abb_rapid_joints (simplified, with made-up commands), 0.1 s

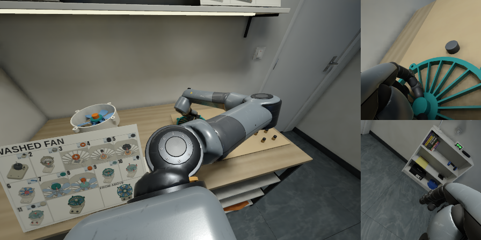R joints -67 102 85 144 84 -67 57, 436 -268 267, -1 0 -100, 100 1 -1, 96, tips 17 -13 122, 29 106 123, 6 107 125, -18 107 121. L joints 87 30 123 104 -49 -66 -83, 290 648 23, 1 -1 -100, -67 -74 0, 12, tips 17 -26 108, 26 -64 109, 6 -44 70, -13 -40 62. Torso joints 586. Base. Head 76 40. Camera 71 83 552, 19 75 -64, 97 -24 0
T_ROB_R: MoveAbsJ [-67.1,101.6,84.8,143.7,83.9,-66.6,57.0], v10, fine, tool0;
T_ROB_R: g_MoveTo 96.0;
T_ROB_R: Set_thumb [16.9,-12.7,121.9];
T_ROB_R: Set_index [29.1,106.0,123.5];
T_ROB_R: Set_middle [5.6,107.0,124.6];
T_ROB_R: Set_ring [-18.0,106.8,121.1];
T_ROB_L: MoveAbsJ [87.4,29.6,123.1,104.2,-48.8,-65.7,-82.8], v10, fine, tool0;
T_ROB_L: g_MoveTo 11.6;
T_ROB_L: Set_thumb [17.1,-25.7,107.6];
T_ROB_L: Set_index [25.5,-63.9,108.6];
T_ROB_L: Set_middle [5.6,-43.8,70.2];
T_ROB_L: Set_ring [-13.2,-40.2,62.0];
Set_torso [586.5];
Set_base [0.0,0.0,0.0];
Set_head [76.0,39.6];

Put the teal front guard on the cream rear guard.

T_ROB_R: Set_thumb [16.8,-12.7,121.9];
T_ROB_R: Set_index [29.1,105.9,123.5];
T_ROB_L: g_MoveTo 0.0;
T_ROB_L: Set_thumb [17.5,-30.7,106.3];
T_ROB_L: Set_index [24.5,-58.1,106.4];
T_ROB_L: Set_middle [5.6,-43.8,67.2];
T_ROB_L: Set_ring [-13.2,-40.2,59.1];
Set_base [0.0,-0.1,0.0];
